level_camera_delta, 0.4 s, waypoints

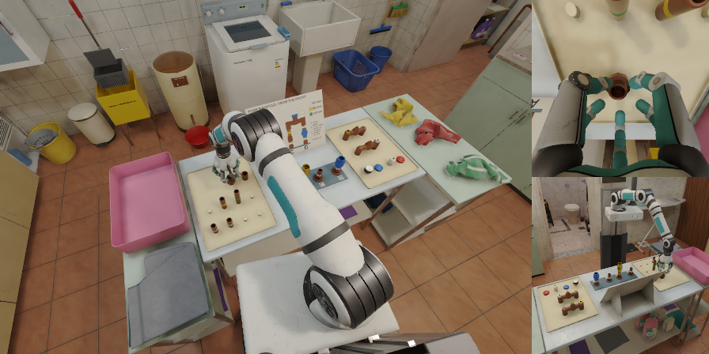R -177 895 636, 0 100 0, -85 0 52, 52, tips 0 -34 147, 32 -11 147, 20 28 147, -20 27 146, -32 -11 146. Base. Camera 977, 0 82 57, 100 0 0

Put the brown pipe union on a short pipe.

R500502500500500500501i500500500m500500500r500500500l500500500 B500500500
